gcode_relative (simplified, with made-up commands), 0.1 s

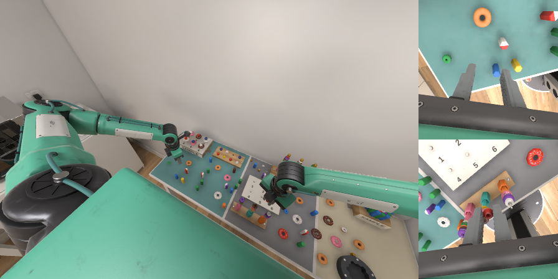R 413 -74 198, 1 0 -100, -46 -89 0, 15. L 418 407 133, 1 -1 -100, -47 -88 0, 37. Base. Camera 123 40 790, 58 33 -75, 49 -87 0

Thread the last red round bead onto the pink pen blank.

T1 G91 G1 X-7.5 Y22.1 Z-0.3 A0.0 B0.0 C0.0 S8.1
T2 G91 G1 X2.1 Y22.0 Z-14.7 A0.1 B0.2 C0.0 S37.0
